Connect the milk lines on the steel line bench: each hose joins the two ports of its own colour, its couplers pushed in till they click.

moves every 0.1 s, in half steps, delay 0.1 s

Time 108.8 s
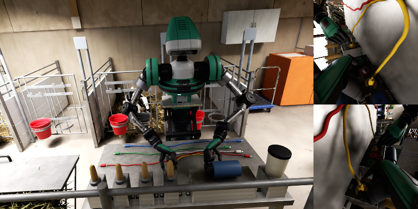C525 R506676435499564424600500498024t514519624i515573626m507542572r490541565l479540557e444640544 L565675439512564424599487505024t515480624i515426625m506456573r490460565l479461559e642629534

R498468560504542498500e550538580 L556470562500454506500
R496476558504544498500m499501501r500499501 L562482558500452506500i500501500
R496486556504546498500l501499501 L564492552500450506500
R494490556504546498500 L564496548500450506500
R494494554504544498500 L562498546500452506500
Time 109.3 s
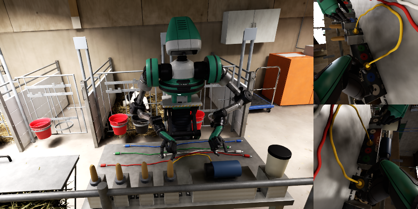C525 R505669451474568431593498463022t515521624i515573626m506543574r490540566l479539559e457649565 L581668456537566435589493544021t515479624i515427625m506457574r490460566l479461559e646632554

R494496554504544498500e564506560 L562498546500452506500
R496496554504544498500e542498548 L562498544500450506500
R496498554504544498500e530494540 L562498544500450506500
R496502554506544498500e526494534 L564498546500452504500
R496510554506542498500e518496526 L566504546502452504500
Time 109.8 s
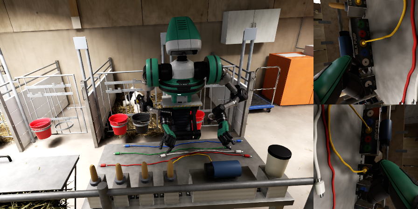C525 R502668467451571449570497429022t515521624i515573626m506544574r490540566l479539560e472650581 L598667469557569456562499579021t515478624i515427625m506457574r490460566l479461559e645633569

R496526546504542498500e512498516 L566516544502450506500
R498542536504542498500e508500502 L562534542502452506500
R500550520504538498500e508504486 L542552528500458506500
R500552508504532498500e506508476 L522566514500464504500
R500546502502520498500e492508474 L506562504502476502500
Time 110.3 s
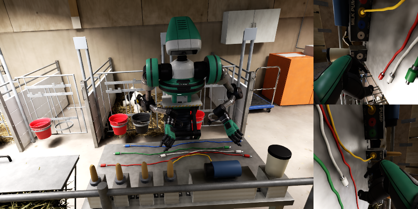C525 R500676478438574474538499408022t515521624i515573626m506544574r490540566l479539560e475650584 L615673481566574484523501597021t515478624i515427625m506457574r490460566l479461559e640635579

R500536498500510498500e480506476 L500546500502488500500
R500522500e484502484 L498524500
L500508500
hold
hold
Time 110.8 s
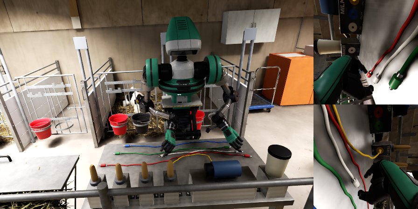C525 R500684479436575481529499404022t515521624i515573626m506544574r490540566l479539560e472651579 L616683481567574492512500599021t515478624i515427625m506457574r490460566l479461559e635640579

R502514500502498502500t500503500i500496500 L500514500t500498500i500502500
R504528500t500505500i500494500 L498530500t500496500i500504500
R504528500500498500500i500494500 L498532500t500496500
R502524500t500505500i500494500 L498526500t500496500i499504500
R500516502500498500500t500504500i500494500 L500516500t500496500i500504500
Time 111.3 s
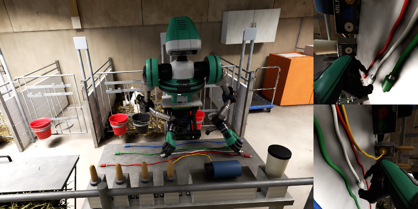C525 R501689479436574480530500405016t515525624i515568626m506544574r490540566l479539560e473651579 L615688481567574492512500599017t515475624i516430625m506457574r490460566l479461559e633641579

R500508500t500504500i500493500 L500508500t500496500i500504500
Rt500504500i500493500 L502506500500498502500t500496500i501505500
Rt500504500i501492499 Lt500496500i501505500
Rt500504500i501491499 L502506502502500500500t500496500i501506500
Rt500504499i501492498 Lt500496500i501506500
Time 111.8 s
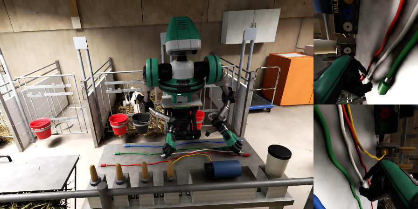C525 R501691479436574479531500405007t515530625i515561627m506544574r490540566l479539560e472651579 L615690481566575491511501599010t515470624i515433626m506457574r490460566l479461559e633641579

Rt501516495i503482493m500500498r500501498l500500498 Lt500496500i501507500
Rt503526490i505472487m501500497r500500497l500500497 Lt500496500i501508499
Rt504530487i506470485l501500497 Lt500498500i501506499
Rt504530487i506470485m500500497r500500497l501501497 Lt501486495i503518494m500500498r500500499l500499499
Rm500500497r500500497 Lt502475490i505528489m500500497r500500497l501500497
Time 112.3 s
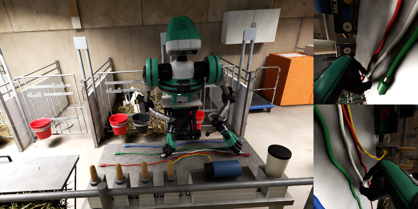C525 R501691479436574479531500405004t515532624i516558626m507544571r490540564l479539557e472651579 L615690481566574491512501599005t515467625i515437627m506457574r490460566l479461559e633641580

Rt504529488i506469485m500500497r500500497l500500498 Lt503470487i506533485m500500497
Rm500500497r500500497l500500498 Lm500500497r500500497l501500497
Lm500500497r500500497l501500497
Rm500500497r500501497l500501498 Lm500500497
Lm500500497r500500497l500500498
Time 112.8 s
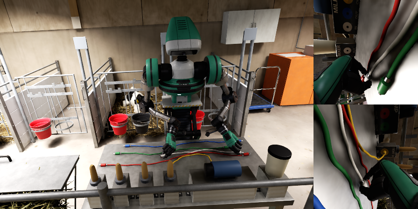C525 R501691479436574479531500405004t515532624i516558626m506544567r490540560l479540554e472651579 L615690481566574491512501599002t515465624i516438626m506456570r490460562l479461556e633641579

hold
Rm500500497r500501498l500501498 Lm500500497r500499497l500499498
R500498500 L500500502
R502482500 L496482500m500500497l500499498e506498494
R508458496500498500500t503526490i505472487m500501499r499501499l500501499 L494462496504502500500m500500497r499499499e512494490
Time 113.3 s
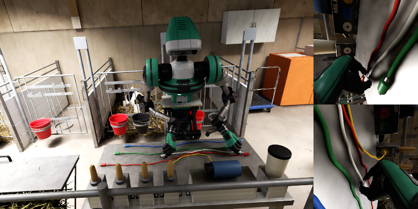C525 R501691479436574480531500405004t515532624i516558626m507544564r490541557l478541551e472651579 L615690481566574492512501599002t515465624i516438626m506456566r491459558l479460553e633641580

R518438492500490500500t502518494i503480492m500501499 L494450492510512500500
R532428488500480500500t502514496i502484495r499502499 L496450490516526502500
R560436478500472500500e490510452 L498454482520534504500i505532485m500499499r500499499l500499499
R586454468500466500500r500501500e496512430 L502456474522540504500
R600474459500462500500t502516495i503483493e500510414 L506464462522542506500
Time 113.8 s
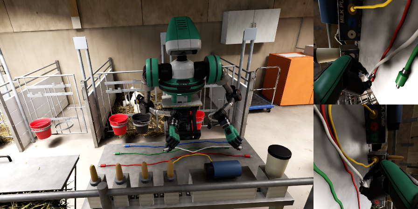C525 R509676476440574471543500410005t515531624i516559626m507545562r490543555l478542550e472652574 L614679479564576489528491596002t515465624i516439626m506456563r490458557l478459551e640636575

R606488457500460498500t503519494i504480492e506504416 L512472456520544510500
R608496457500458498500t503522492i504478490e504498410 L514480452516544512500
R608498457500456498500t503525490i504475489e505492408 L516486452512544512500
R606502457500454500500t504528489i502472487e503484404 L518492452508546514500
R606502457500454498500t506530487i502470485e516482414 L520496452502546514500
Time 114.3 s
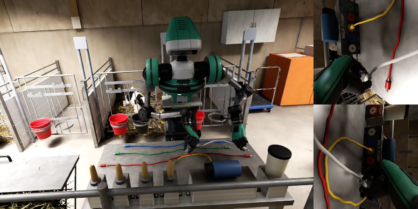C525 R538672464454574451573501432005t514532624i520558626m507545562r490543556l478542550e474653550 L616672467551583478565480574003t515465624i516439626m507455563r490458556l478459551e654624564

R606500455502456498500e530482426 L520498450496546514500
R606500455502456498500i505470485 L520500452492546514500
R606500455500456496500 L522500452486544512500
R606500455500458496500 L522506454482542510500
R606502455500460498500 L518512454480542508500
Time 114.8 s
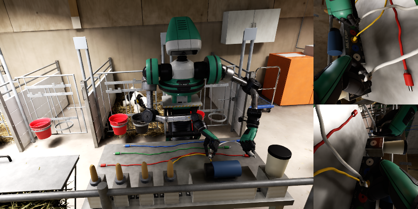C525 R567672452477574437594501466004t514532624i516558626m507545562r490543556l478542550e483647530 L620672453528586457591491540003t515465624i516439626m507455563r490458556l478459551e660613558

R604504453500460498500e552448428 L516516454478542506500
R586518454502466498500e540438424 L510522460480538504500
R558530454502474496500e530436432 L506526468482532504500
R530536462500484496500e518450454 L502528474486522502500
R510530472500492498500e512466472 L500524480492512500500
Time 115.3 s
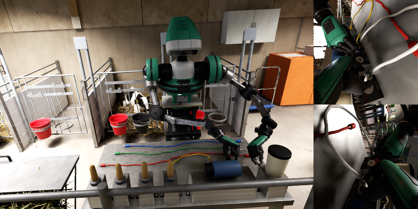C525 R592676440497574433600501498004t515532624i516558626m507545562r490543556l478542550e496633511 L624677441504577436600500507003t515465624i516439626m507455563r490458556l478459551e654622552

R500520486e506484486 L498514490
Rt506526490i505473488
R500500500500500498500t505518494i503481492 L500500502500500498500
Rt504514496i502486495
hold
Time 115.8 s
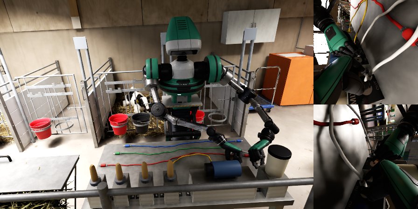C525 R594680436500574433600501501005t517532624i516558626m507545562r490543556l478542550e498628508 L624680438501575433600500501003t515465624i516439626m507455563r490458556l478459551e651625549

hold
R500500496500498500500 L504500496500496500500
R498500494500496500500e496486488 L508500492498492500500
R498500492500494500500e496482482 L506500492498490500500
R498500490e498482484 L504500490500492502500
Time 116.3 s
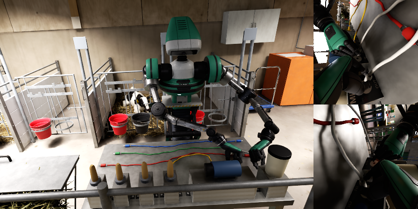C525 R594680435501574433600500503006t517531624i516558626m507545562r490543556l478542550e497627507 L625680437503574433600500504003t515465624i516439626m507455563r490458556l478459551e651626549

R498500490e502484488 L504500488500496500500
R500498488t500515496e504482488 L502500484500498500500
R500498488e506484488 L500500486
R500500488e506486490 L500500488
R500500488500498500500e508484492 L500498488
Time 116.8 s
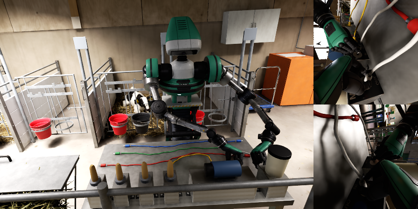C525 R593680432502574433600500504006t517531625i516558626m507545562r490543556l478542550e498623503 L626681434505574433600501508003t515465624i516439626m507455563r490458556l478459551e649626547

R498500488e506484492 L500498488
R498498488e506484492 L500498486
R496500484t500518494i503482493e506486492 L500500484
R494502480t501521493i504479492e506488494 L502500480
R494504478t500524491i504477490e506492496 L502500478
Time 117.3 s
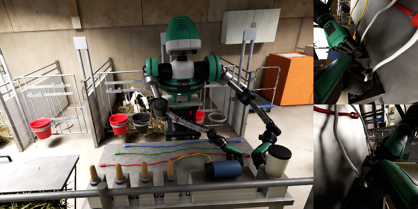C525 R594680430503574433600500505005t517531625i516558626m507545562r490543556l478542550e500619501 L626680432505574433600501508003t516465624i516439626m506455563r490458556l478459551e648627544

Rt501526489i504474488
Rt500529488i502471486
Rt500530487i503469484
Ri504469485 Lt500471487r500499499
Rt500529488i505470485
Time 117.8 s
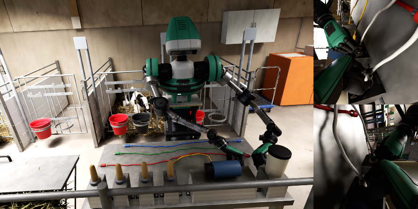C525 R593680429503574433600500505004t518532624i517558626m507545562r490543556l478542550e500618501 L625680431505574433600501508003t517465624i516439626m506455563r490458556l478459551e647627542

R494502488t500521493i504478491 L502500488t499479492i503523491r500499500
R498500494t500506498i501493498 L500500496t500494498i501507498r500501500
R500500502498502502500t500499500i501500500 L500500504496500500500t500501500i501500500
R498504512492504500500t500499500i500501500 L500502512492504500500t501501500i501499500
R498506522486504498500t500499500i500502500 L500504520486506498500t500501500i500498500
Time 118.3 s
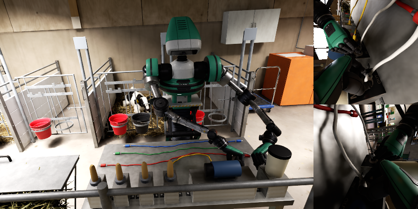C525 R594680429503574433600501505006t518531624i516559626m507545562r490543556l478542550e500619501 L625680431505574433600501508005t516467624i516438626m507455563r490458556l478459551e648627544

R498506530482504498500t501498500i500502500e480532518 L500506528482508498500t501501500i500498500
R500504530482504500500t500494500i500507499m500500502r500499502l500499501e484526516 L500504530482510498500t500505499i499495499m500500502r500501502l500501501
R500502518488502500500t499495500m500500504r500498504l500499503e492516510 Lt499506499i499497499m500501505r500501504l500502505
Rt498499500i499504499m500498508r500497505l501498506 L500502504t499504500m500502508r500501507l500501504
Rm500500506r500499506l501499504 Lm500502505
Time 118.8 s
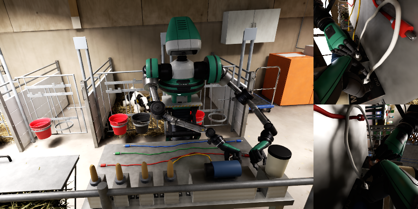C525 R593681435501564424600500502015t517526625i516566626m507545564r490542557l478541552e495626505 L625681437501564424600500501012t516471624i516433626m507456565r490459558l478460552e648629552

Rt498502500m500500503 L500502498500500500500i500501500m500502504r500501504l501501504
Rm500500502r500501503l500500502 Lm500500502r500500502l501501504
Rm500500502r500500502 L500498502m500500502r500500502l501501504
Ri500499500r500500502 Lm500499502r500500502
Rt500501500m499500504r500499502l501499503 Lt499499500m500499503
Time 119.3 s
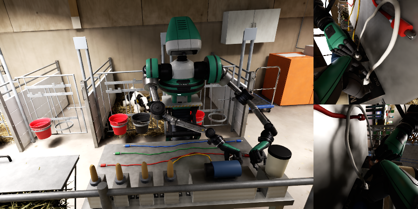C525 R593681435501564423600500502013t515527625i515567625m507544571r490541564l478540557e495626505 L625681436501564423600500501012t516473624i515433626m507458571r490460564l479461558e648629552

Rt500505500i500495500 L498498500t499495500i500505500
R498498498t500505500 L496496500
R496498498t500505500i500495500 L496496500t500495500i500505500
R498498498t500505500i501495500 L498498500500500502500t500495500i500506500
R500498498500502498500t500505500i501495500 L498498498t500495500i500506500
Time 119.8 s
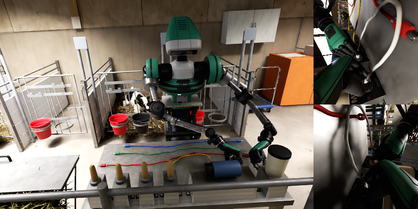C525 R593681434501564423600500502006t515532625i515562625m506544574r490540566l479539560e495626505 L625681436501564424600500501006t515468625i515438626m507457574r490460566l479461559e648629552

Rt500505500i501495500 Lt500495500i501506500
R500500496500500500500t499500500i500495500 L500498496t500501500i501505500
R500498492t500502499i500498499 L500496490t500492497i501508497m500500499l500499499
R498496484t500511496i501490496m500500498r500500498l500500498 L500496484m500500498r500499498
R494496476t501521492i503483492m501500497r500500497l500500497 L502496480t499488497i501508497m500500497l500499498
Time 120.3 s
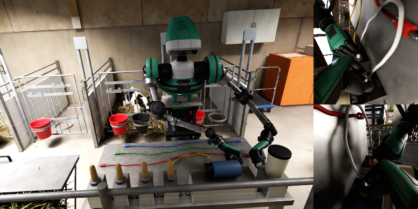C525 R593681434501564423600500501001t516534625i516557626m506544574r490540566l479539560e496625505 L625680436500565424600501501001t516467625i516444626m507457574r490460566l479461559e648629551

R492498470t502528488i505475488l501500497 L502496474
R490504464t501530487i505473487m500500497r500500497l501501497 L502498468r500500499
R488504462t500526489i504476489m500500497r500500497 L504500466
R488506460t500524490i504479490m500500497l500500498 L504500464
R490506466t499520492i502482492m500500497r500500497l500500498 L504500464
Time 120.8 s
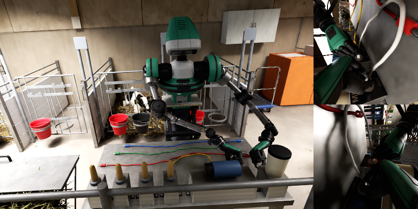C525 R593680432502565424600499502000t518537624i517556625m506544570r490540562l479540555e497624503 L625680435500565424600501501000t519465625i516442626m507457571r491459563l479460557e647630549

Rt499521492i502481492m500500497r500501498
Rt499522491i504479491m500500497r500501498l500501498
hold
Rt499524490i504477490m500500498r500501499l500501499 L504500466
Rt500525489i504476489r500501499
